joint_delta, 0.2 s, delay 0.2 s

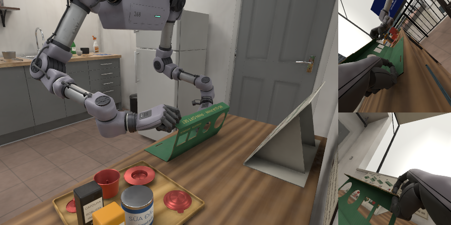R joints -21 29 102 137 -38 -98, 397 -189 149, 53 67 -53, 55 21 81, 0, tips 15 39 108, 22 55 110, 5 44 63, -12 42 56, -28 39 51. L joints -22 8 104 64 -61 -99, 309 150 -8, 34 -23 -91, -20 93 -31, 0, tips 33 -78 95, 27 -111 121, 5 -40 64, -11 -38 59, -27 -36 55. Torso joints 573. Base. Camera 789 -737 435, -58 74 -34, 78 63 3

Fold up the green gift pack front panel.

R478502411629324286500t502508496i499490495m500501499r500501500l500501500 L498479496440503505500t500500500i497532505m500501500r500500500l500499500 T499 B500500500
